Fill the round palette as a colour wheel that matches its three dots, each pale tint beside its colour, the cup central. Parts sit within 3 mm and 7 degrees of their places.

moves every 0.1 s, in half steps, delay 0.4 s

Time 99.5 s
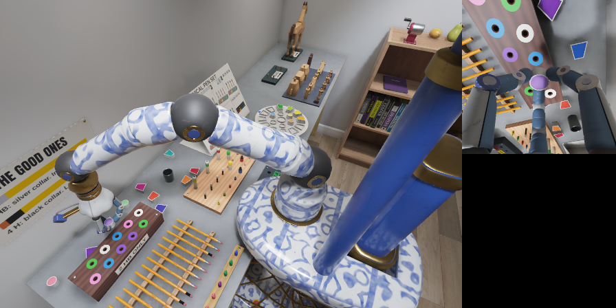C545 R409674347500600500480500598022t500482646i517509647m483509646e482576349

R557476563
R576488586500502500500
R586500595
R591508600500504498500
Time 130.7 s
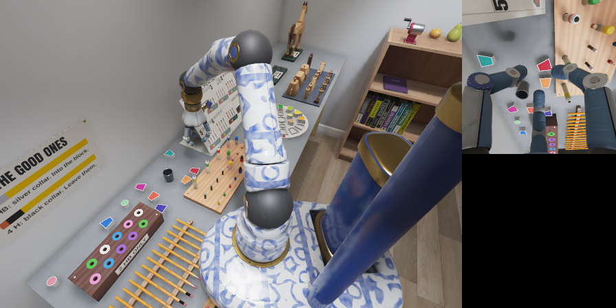C545 R467667436500600500544500410037t500474647i523514646m477513647e510558384

R414516393498530500500
R414516393498534501500
R414516393498536501500
R416516396500538500500
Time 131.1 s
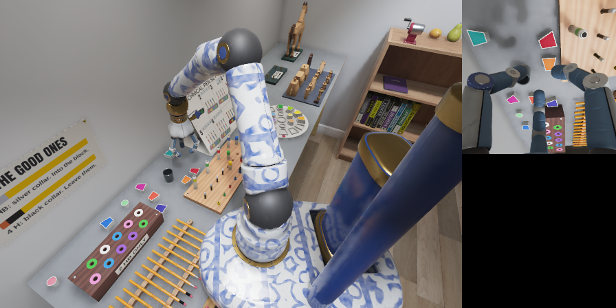C545 R454670420500600501538501408037t500474647i523514646m477513647e503556379

R416516396500540500500
R414516393498540501500
R414516393498540501500
R416516396498540500500
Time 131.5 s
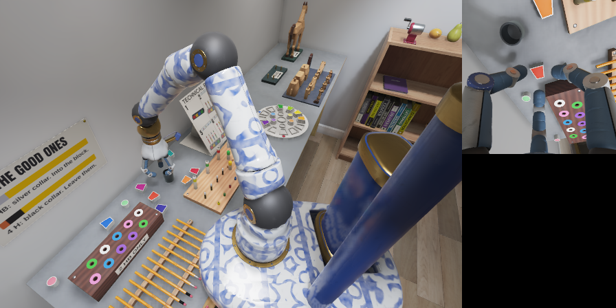C545 R435674397500600500514500401037t500474647i523514646m477513647e490556371

R416516396500540500500
R414516393500540502500
R416516394500540502500
R416518396500540502500
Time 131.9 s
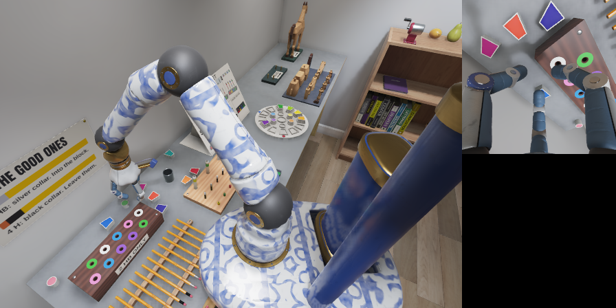C545 R417677374500600500484500401037t500474647i523514646m477513647e475559361

R416518396498538501500
R416516396498538501500
R419516400500534502500
R425518408500528502500
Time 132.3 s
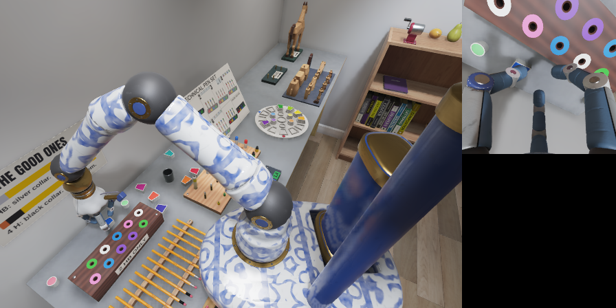C545 R398681350501600501455501411037t500474647i523514646m477513647e461567348

R438524424500520502500
R453528446500512502500
R472530469500506502500
R488528489
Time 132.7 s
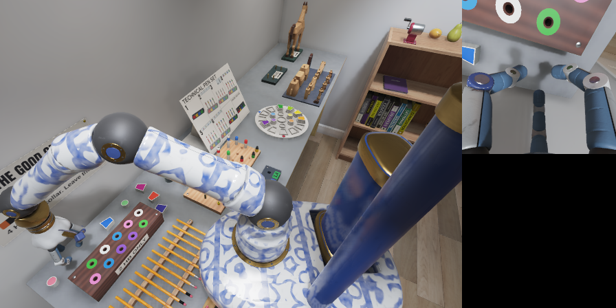C545 R380685327501600500432501427037t500474647i523514646m477513647e449580334

R496516499
hold
hold
hold
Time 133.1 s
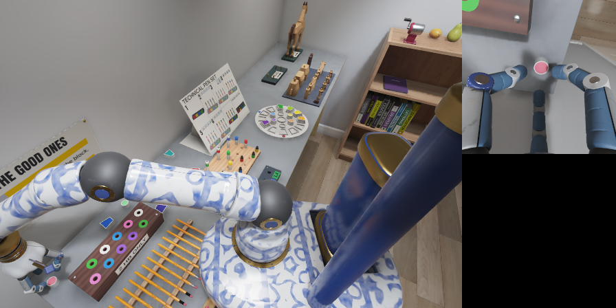C545 R369691314501600501425501434037t500474647i523514646m477513647e442594325

R500500500
hold
R502500500
hold
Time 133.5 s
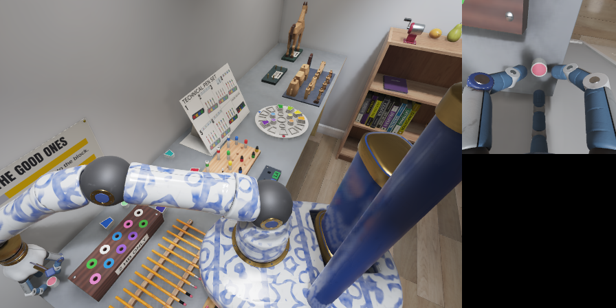C545 R369693314500600500425500434037t500474647i523514646m477513647e442596325

hold
R500500500
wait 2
R500506500
R498512500
R498520501498500500500
R498526501
R498528500
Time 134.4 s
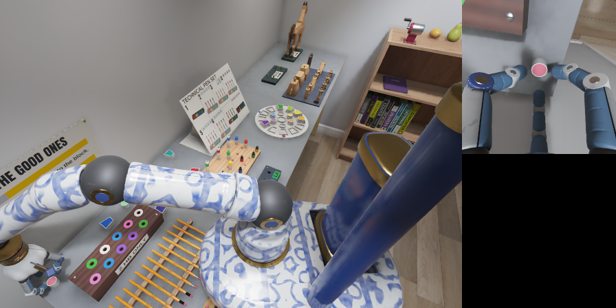C545 R369693314500600500425500434037t500474647i523514646m477513647e442596325

R500526500
R500518500
R500512500
hold
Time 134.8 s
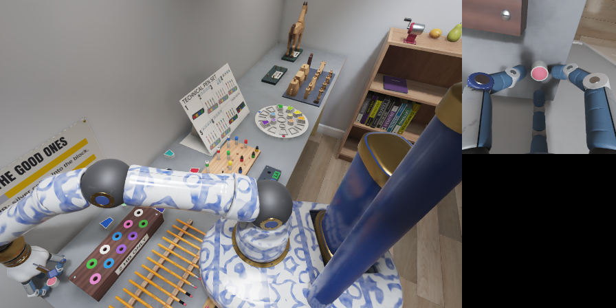C545 R368697314500600500425500434037t500474647i523514646m477513647e441599325

hold
hold
hold
Rt500503500i498499500m502498500
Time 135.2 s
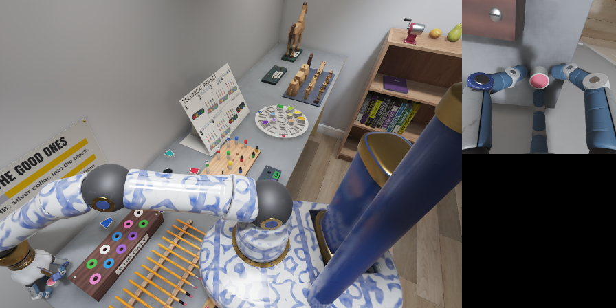C545 R368702314500600500425500434037t500474647i523514646m477513647e440602325

Rt500505500i496498500m504497500
Rt500505500m504497500
Rt500505500i496498500m505498500
Rt500505500i496498500m505498500
Rt500505500i496498500m505498500
Rt500501500i499499500m502498500
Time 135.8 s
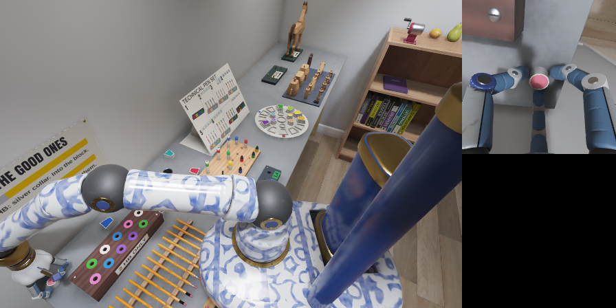C545 R368702314500600500425500434031t500477647i521512646m479512647e440602325

Rt500503498i496497498m504497497
Rt500506497i492495496m509495495
Rt500507497
R500498500
R500488500
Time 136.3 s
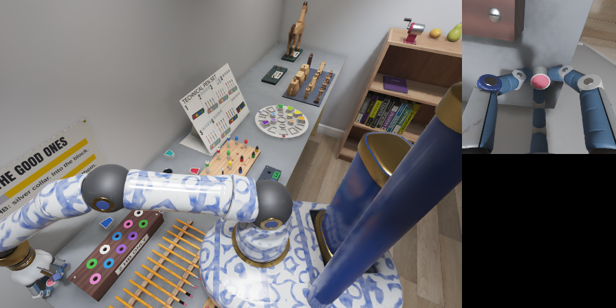C545 R368702314500600500425500434024t500481647i518511647m483510647e440602325

R502472500
R514450501
R530432503
R554424505
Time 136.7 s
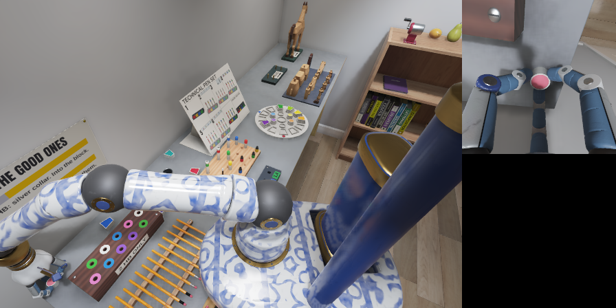C545 R368702314500600500425500434022t500482647i518510646m484510646e440602325

R576424508
R586434508
R583450507
R560472506
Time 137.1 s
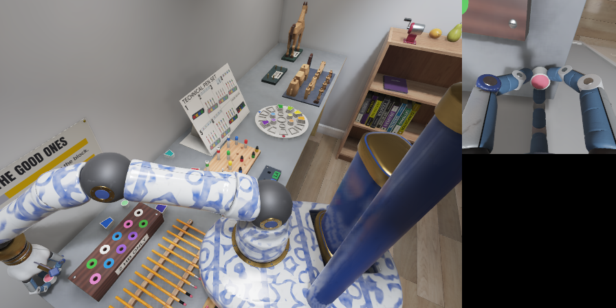C545 R371692314500600500425500434022t500482646i518510646m484510646e443592326

R536486504
R516486502
R504482501
R500488500
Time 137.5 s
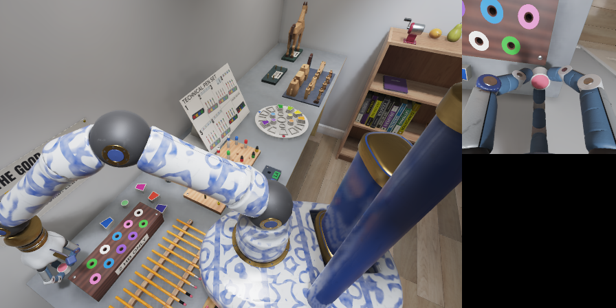C545 R388678316499600499424499435022t500482646i518510646m484510646e456570328

hold
R500498500m507495497
hold
hold
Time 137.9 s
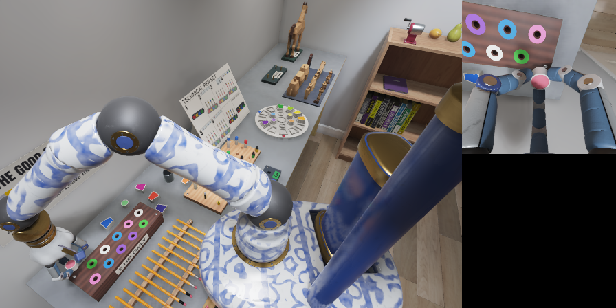C545 R393674317500600499424499434022t500482646i518510646m484510646e460565329

hold
B499498497
B496494486
B493488472
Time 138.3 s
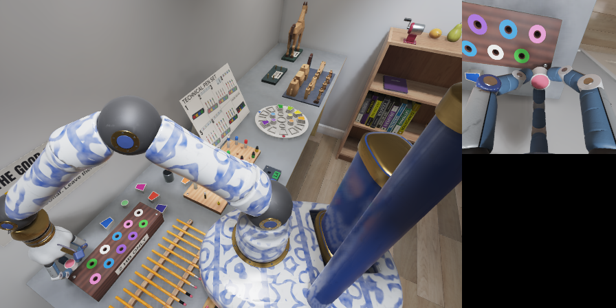C545 R393674316500600499424500434022t500482647i518510646m484509646e460565329

B489483458
B485478447
B482474437
B481471431
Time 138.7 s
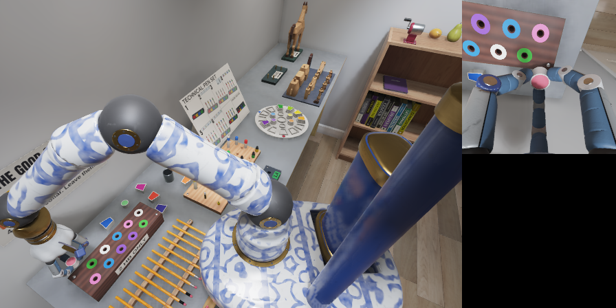C545 R394674320500600500423500436022t500482647i518510646m484509646e460565331

B480470428
B480471429
B481473433
B484476440
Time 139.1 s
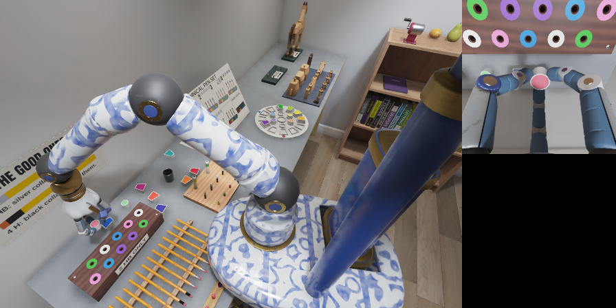C545 R400674351500600499414500448022t500482647i518510646m484509646e468565352

B487479450
B490484462
B493490476
B497496489
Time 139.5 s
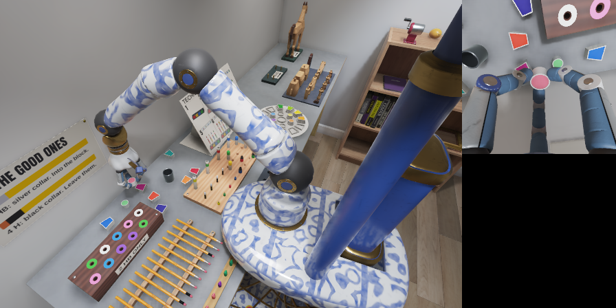C545 R417674393500600499405500468022t500482647i518510646m484509646e483565379

hold
R498500500502500499500
hold
R500500500500500500500
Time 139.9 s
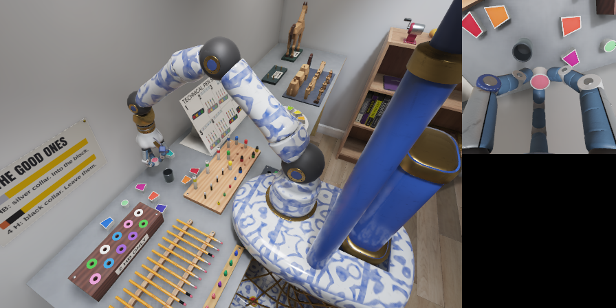C545 R431674415500600499402500480022t500482647i518510646m484509646e494565392

R500500500
Ri492495496m507497497
hold
hold
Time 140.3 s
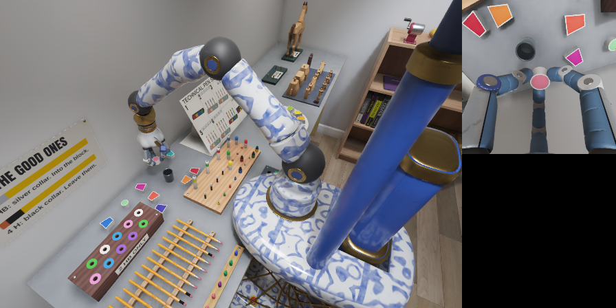C545 R431674415500600500402500480022t500482647i518510646m484509646e494565392

R502482500
R509466506
R539466526500502500500
R570478550500504500500
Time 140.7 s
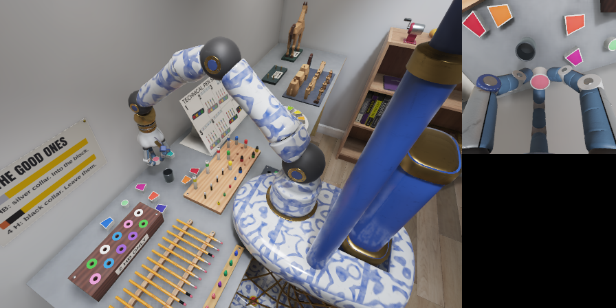C545 R431674415500600500402500480022t500482647i517510646m484510646e494565393

R595494566500508500500
R607506571500512500500
R612512574500516498500
R614512574500520498500
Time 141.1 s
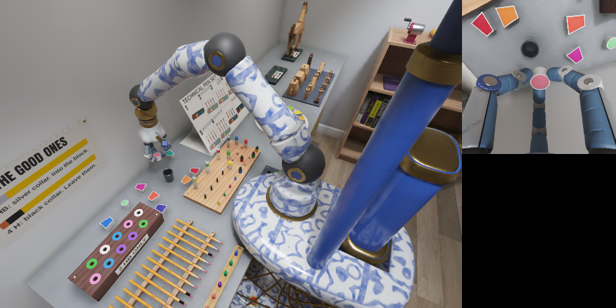C545 R434668417500600500402500481022t500482646i517510646m484510646e498561392

R613512576500522498500
R614512574500522498500
R614512574500522500500
R614514572500522500500
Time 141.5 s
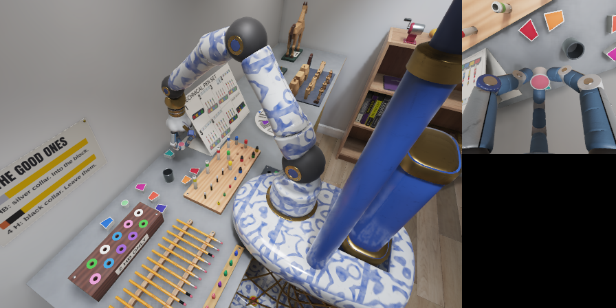C545 R457669433500600500401500489022t500482646i517510646m484510646e510555397

R614514572500522498500
R614514572500522498500
R614514572500522498500
R614514572500522500500
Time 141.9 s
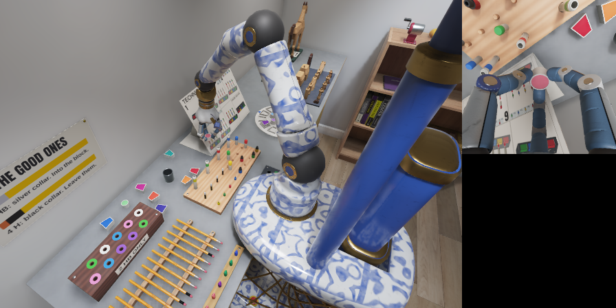C545 R482672449499600500400499506022t500482646i517510646m484510646e521553403

R614516572500522500500
R616516573502522499500
R614514572502522499500
R612514572500522500500
